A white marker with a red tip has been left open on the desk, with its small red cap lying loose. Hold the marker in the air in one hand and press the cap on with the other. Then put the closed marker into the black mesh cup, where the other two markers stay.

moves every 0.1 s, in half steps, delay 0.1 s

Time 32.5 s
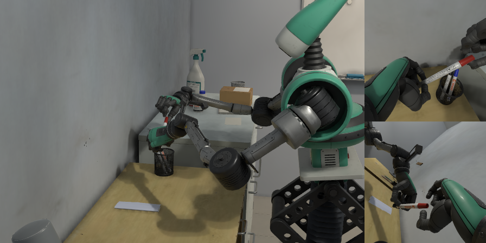C516 R483630723452560436489424436018t517524606i517570608m506544574r490540566l479539560e588633756 L482651706506575566599503487000t516463605i519443607m506457571r490460608l480461557e534630592

R499500498
hold
Rt500503500i500497500
R500500500t501505500i501495500
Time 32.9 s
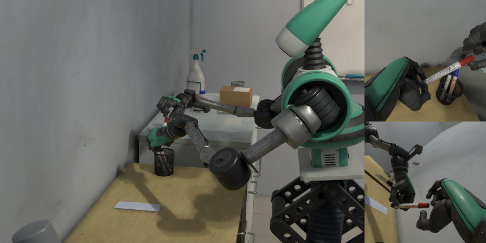C516 R483631723450559436489423437018t517524606i517570608m506544574r490540566l479539560e588633756 L482651705506575566599503487000t516463605i519443607m506457571r490460608l480461557e534630592

R501502502i501495500
Ri501495500
Ri500495500
Rt500501500i500495500
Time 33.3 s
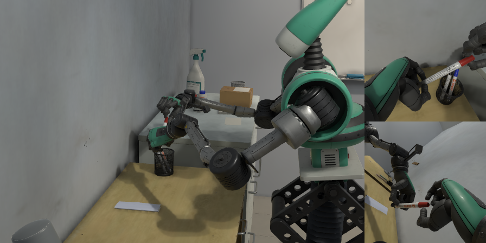C516 R483631723450559436489423437010t518529606i518564608m506544574r490540566l479539560e588633756 L482651706506575566599503487000t516463605i519443607m506457571r490460608l480461557e534630592

Rt500502500i501495500
Rt500504500i501495500
Rt500504500i501495500
Rt500504500i500495500
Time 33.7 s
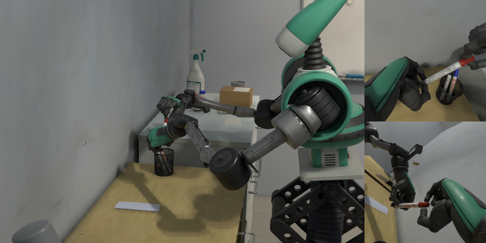C516 R483631723450559436489423437005t518531606i519558608m506544574r490540566l479539560e588633756 L482651706506575566599503487000t516463605i519443607m506457571r490460608l480461557e534630592

Rt500504500i500495500
Rt500500499i500498499
Rt500503498i501496497m500500498r500500498l500500498
Rt500505496i501495495m500500497r500500497
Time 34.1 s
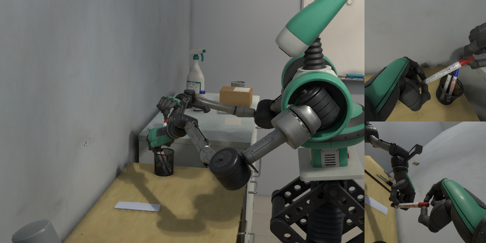C516 R483631723450559436489423437002t518532607i519555608m507544573r490540565l479539559e588633756 L482651706506575566599503487000t516463605i519443607m506457571r490460608l480461557e534630592

Rt501506497m500500497l501500497
Rt500506497i501493496m500500497r500500497
R501498502m500500497r500500497l501500498
R501496504m500500497l500500498
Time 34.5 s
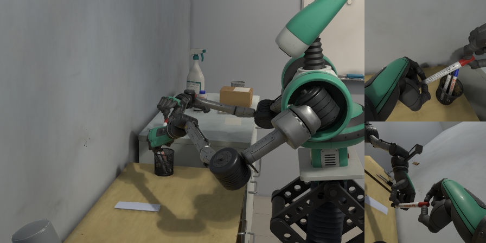C516 R483631723450559436489423437001t518534606i519556608m507544569r490540562l479539556e588633756 L482651706506575566599503487000t516463605i519443607m506457571r490460608l480461557e534630592

R502494506m500500497r500500497l500500498
hold
R501496504m500500497r500501497l500501498
hold
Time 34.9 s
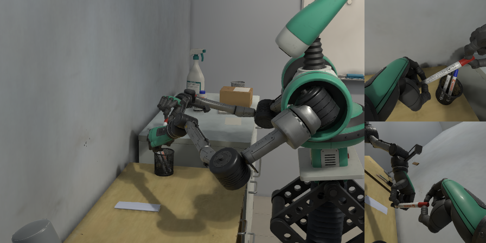C516 R483630723450559436489423437001t518534606i519556608m507544566r491540559l479540554e588633756 L482651706506575566599503487000t516463605i519443607m506457571r490460608l480461557e534630592

Rm500500497l500501498
Rm500501498r499501498l500501498
Lt502488493i502513492
Lt501496498i501505498
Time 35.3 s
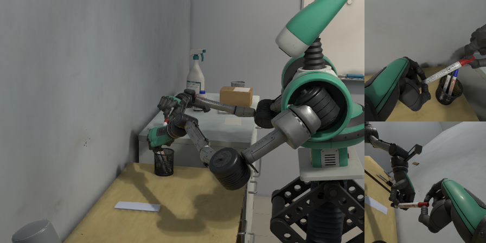C516 R483630723450559436489423437001t518534606i519556608m507545563r490541556l478541551e588633756 L482651706506575566599503487000t516464605i519443607m506457571r490460608l480461557e534630592

Rr500502499 Lt500501500i499500500
Lt500501500i499499500
Lt500502500i500498499
Lt500502499i500498499
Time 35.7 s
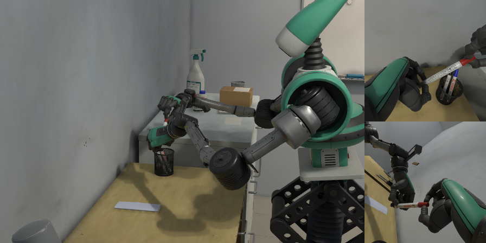C516 R483630724450559436489423437001t517534606i519556608m507545563r490543556l478541551e588633756 L482651705506575566599503487001t516465605i519441608m506457571r490460608l480461557e534630592

Lt500506500i499494500m500500501r501505486l500500501
Lt500510501i498489500m500500502r501505472
Lt500509502r501503470l499500502
Lm500500502r500497476
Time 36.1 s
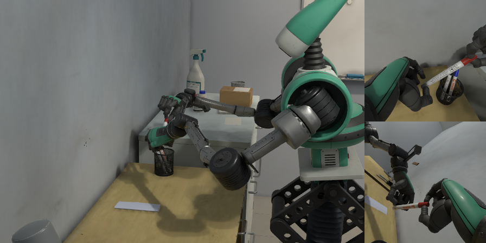C516 R483630724450559436489423437001t517534606i519556608m507545563r490543556l478541551e588633756 L482651705506575566599503487016t516475606i518432607m506457573r491465582l479461559e534630592

Li499498500r500497488
Lr499497492
Lr499498495
hold
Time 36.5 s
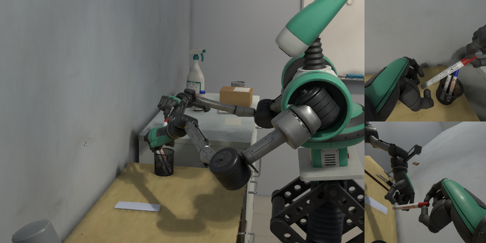C516 R483630724450559436489423437001t517534606i519556608m507545563r490543556l478541551e588633756 L482651705506575566599503487019t516477607i517430607m506457574r490461568l479461560e534630592

Lr500499499
Lr500499499
hold
L501496496
L500490492
L499480484
L497472476e493484477
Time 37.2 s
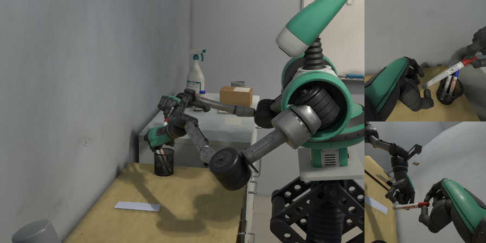C516 R483630724450559436489423437001t517534606i519556608m507545563r490543556l478541551e588633756 L482649704506575566599503487019t516477607i517430607m506457574r490460566l478461560e534629590

R501498502 L496462468e490480467
R501494504502500499500 L497458463
R501486502511500496500 L499468471
R499476498522500495500 L499482482
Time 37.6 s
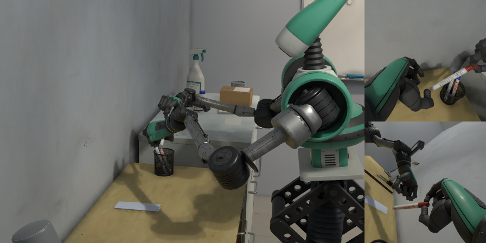C516 R483629724451561438488425435001t517534606i519556608m507545563r490543556l478541551e588632757 L481642697506575566599503487019t516477607i517430607m506457574r490460566l478461560e533626584

R497470497529500493500 L501490489
R495466497535500491500e485452527 L498490488
R493464496537500491500e481446527 L500490485
R491464497538500488500 L499494484
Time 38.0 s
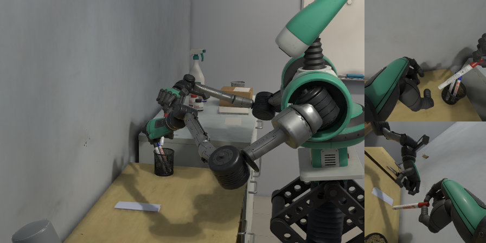C516 R482623724455576454484442420001t517534606i519556608m507545563r490543556l478541551e585623762 L481640695506575566599503487019t516477607i517430607m506457574r490460566l478461560e533625582

R488468495538500488500 L500500481
R486468496539500490500 L500504481
R486472494539500490500 L501506483
R484474495539502490500 L502506485
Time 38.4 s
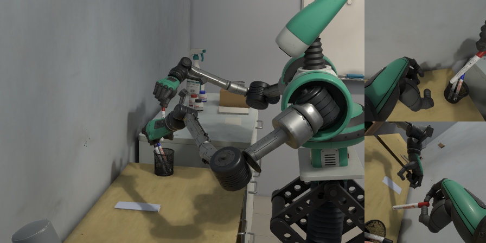C516 R480618724461589477481468407001t517534606i519556608m507545563r490543556l478541551e577613763 L481640691506575566599503487019t516477607i517430607m506457574r490460566l478461560e534625579

R484482495539502490500 L500508485
R484492495537500491500 L500508485
R488502495533500490500 L500506485
R493508496527500492500 L500504487
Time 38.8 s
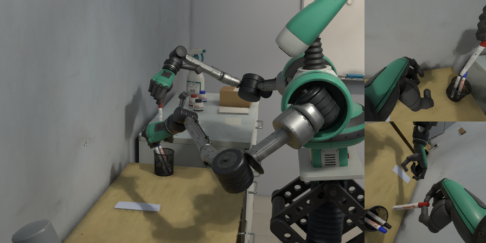C516 R477616724468595501479494402001t517534606i519556608m507545563r490543556l478541551e569606760 L481642688506575566599503487019t516477607i517430607m506457574r490460566l478461560e535626576

R496514499520500496500 L501502491
R498518499512500498500 L501500496
R500514500506500498500
L499500498
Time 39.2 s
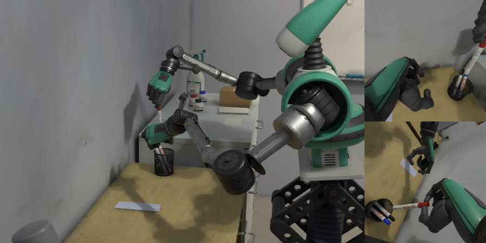C516 R476619724471595511479504402001t517534606i519556608m507545563r490543556l478541551e567605759 L481642687506575566599503487019t516477607i517430607m506457574r490460566l478461560e535626575

hold
hold
hold
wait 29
Rt502505498
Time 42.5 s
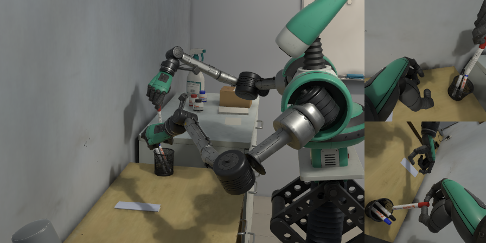C516 R476619724471595510479504402001t517534606i519556608m507545563r490543556l478541551e567605759 L481643687506575566599503487019t516477607i517430607m506457574r490460566l478461560e536626575

hold
hold
hold
hold
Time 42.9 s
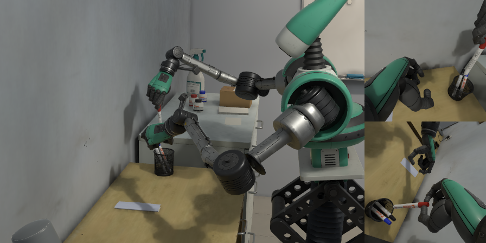C516 R476619724471595510479504402001t519534606i519556608m507545563r490543556l478541551e567605759 L481643687506575566599503487019t516477607i517430607m506457574r490460566l478461560e536626575

hold
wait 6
R499504498497504503500
R497510497495508504500
R495522497493514504500
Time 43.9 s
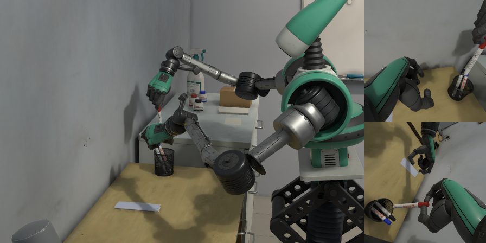C516 R476620724470595510477503403001t519534606i519556608m507545563r490543556l478541551e569606760 L481643687506575566599503487019t516477607i517430607m506457574r490460566l478461560e536626575

R496532499492514507500
R498550501495510504500t499505497
R501562502
R502568499
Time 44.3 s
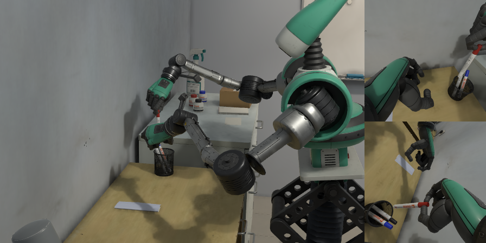C516 R475628724468594508469498405001t518534606i519556608m507545563r490543556l478541551e572611761 L481642687506575566599503487019t516477607i517430607m506457574r490460566l478461560e536626575

R502570501e520522504
R502570501e520518504
R502568501
R502562501
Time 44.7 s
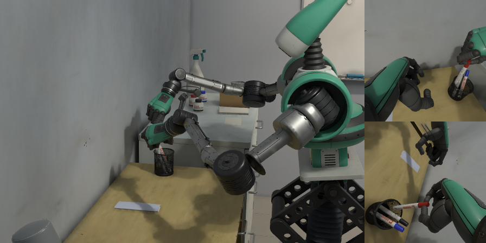C516 R475642724468594508469498405001t518534606i519556608m507545563r490543556l478541551e576615761 L481642687506575566599503487019t516477607i517430607m506457574r490460566l478461560e536626575

R502556501
R502546501499500502500
R502536501
R501524502
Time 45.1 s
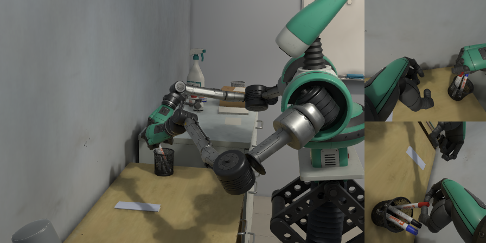C516 R476653724467594508469497405001t518534606i519556608m507545563r490543556l478541551e578619760 L481643687506575566599503487019t516477607i517430607m506457574r490460566l478461560e536626575

R500516500
hold
R502504499
hold
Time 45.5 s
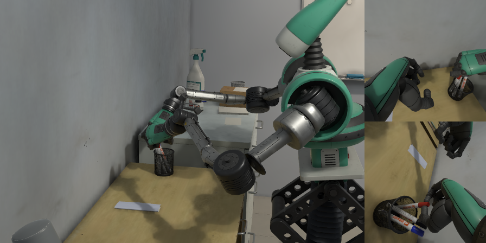C516 R476656724467594508469497405001t517534606i519556608m507545563r490543556l478541551e578619760 L481642687506575566599503487019t516477607i517430607m506457574r490460566l478461560e536626575

hold
Rt500504499i501494497
Rt500501499i500498499
Rt500499500i500501500
Rt500498500
Rt500497500i500502500
Rt500497501i499502500
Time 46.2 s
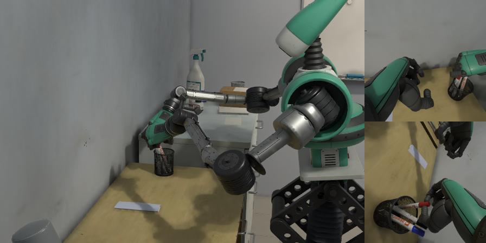C516 R476656724467594508469497405003t517533606i518557608m507545563r490543556l478541551e578620760 L481643687506575566599503487019t516477607i517430607m506457574r490460566l478461560e536626575

Rt500494502i499508500m500500502r500499501l500499501
Rt500490501i499512500m500499505r500499502l501498503
Rt500492500m500500506r500498506l500498505
Rt500497499m500500506r500499504l500499503
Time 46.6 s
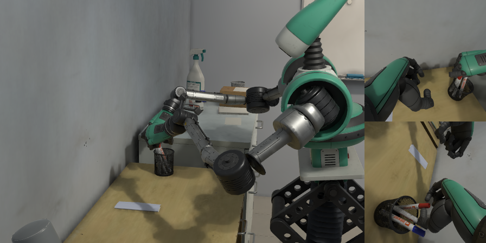C516 R476656724467594508469497405016t517525607i517567608m507544566r490542557l479540553e578620760 L481643687506575566599503487019t516477607i517430607m506457574r490460566l478461560e536626575

Rm500500506r500497504l500500502
Rr500499505l501500502
hold
Rm499499501
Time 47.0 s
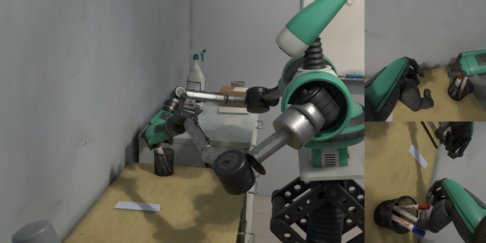C516 R476656724467594508469497405019t517523607i517570608m507544573r490540564l479539556e578620760 L481643687506575566599503487019t516477607i517430607m506457574r490460566l478461560e536626575

Rl500500502
Rm500500501r500500501
R500498500l500500502
R500490500
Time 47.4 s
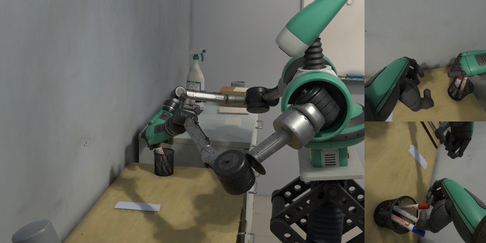C516 R476656724467594508469497405018t517524606i517570608m506544574r490540566l479539559e578620760 L481643687506575566599503487019t516477607i517430607m506457574r490460566l478461560e536626575

R500478500
R499454498
R501436498
R513428496
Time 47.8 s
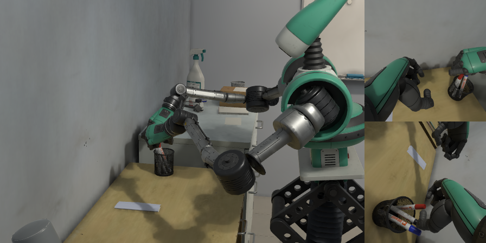C516 R476650724467594508469497405018t517524606i517570608m506544574r490540566l479539559e577617761 L481643687506575566599503487019t516477607i517430607m506457574r490460566l478461560e536626575

R531436493
R550448491
R562464491
R556476491499500498500
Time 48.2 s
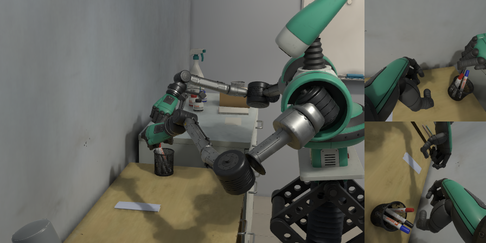C516 R483638723467594508469497405018t517524606i517570608m506544574r490540566l479539559e583614766 L481643687506575566599503487019t516477607i517430607m506457574r490460566l478461560e536626575

R542482493
R522490495
hold
hold
